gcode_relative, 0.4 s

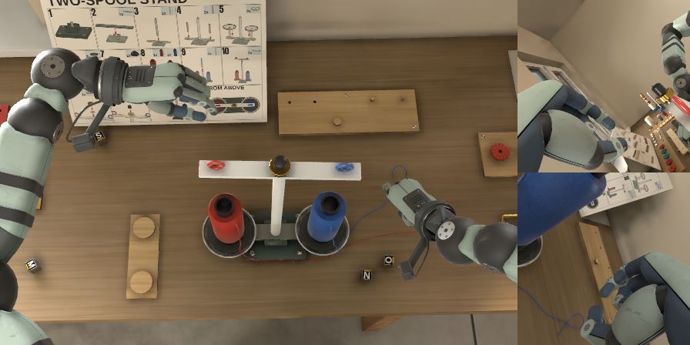R 495 -209 917, 15 -8 -99, 86 51 9, 6, tips 15 26 90, 15 52 91, 6 36 62, -8 34 56. L 556 111 1188, -13 -71 -69, -1 70 -72, 6, tips 13 -26 104, 13 -52 105, 5 -37 63, -8 -34 56. Base. Camera 191 34 1935, 35 0 -94, -1 -100 -1

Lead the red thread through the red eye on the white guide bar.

T1 G91 G1 X-3.3 Y-47.3 Z-74.8 A3.7 B6.2 C-13.1 S5.5
T2 G91 G1 X0.0 Y0.0 Z0.0 A0.0 B0.0 C0.0 S6.0
